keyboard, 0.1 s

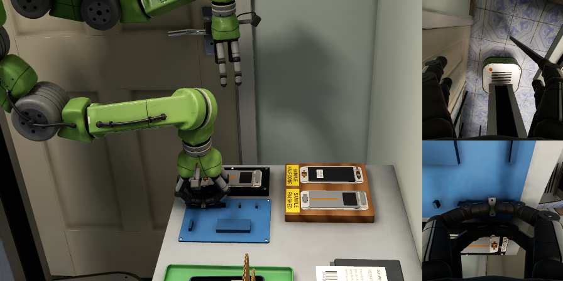R -73 766 1053, 1 98 18, -100 0 6, 4, tips 18 -10 131, 18 10 131, -18 6 130, -18 -6 130. L -3 612 1402, 0 100 0, 9 0 -100, 126, tips 18 74 147, 18 -74 147, -18 -74 147, -18 74 147. Camera 780, -4 51 86, 100 8 0

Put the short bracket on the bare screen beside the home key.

R> r4 w1 x4
